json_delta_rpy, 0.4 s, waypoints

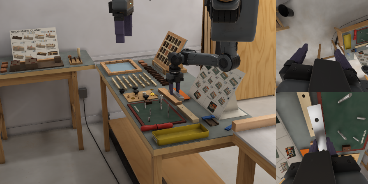R 293 -345 115, 0 0 -100, 85 52 0, 30. L 371 466 632, 0 0 -100, 0 -100 0, 94. Base. Camera 62 1597 883, 21 -91 -36, -98 -22 -2

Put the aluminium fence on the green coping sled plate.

{"right": {"position": {"x": 106.8, "y": 32.3, "z": 6.8}, "rotation": {"roll": 0.0, "pitch": 0.0, "yaw": -1.5}, "grip": 0.00}, "left": {"position": {"x": 0.2, "y": 0.0, "z": 0.3}}}
